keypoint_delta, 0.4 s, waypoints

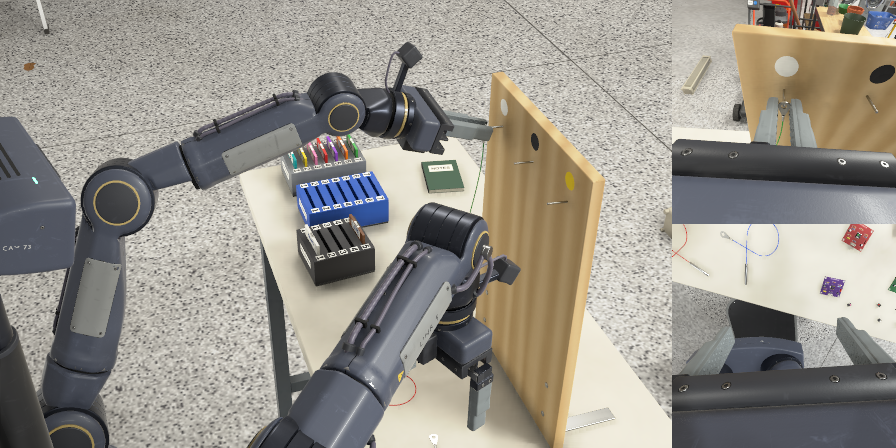R 96 824 792, 0 100 0, 60 0 -80, 110. L 181 684 1162, 91 34 24, 26 0 -97, 12. Camera 1905, -2 59 81, 100 4 0

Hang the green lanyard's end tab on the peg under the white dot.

R500500500 L513502504500499505502499495
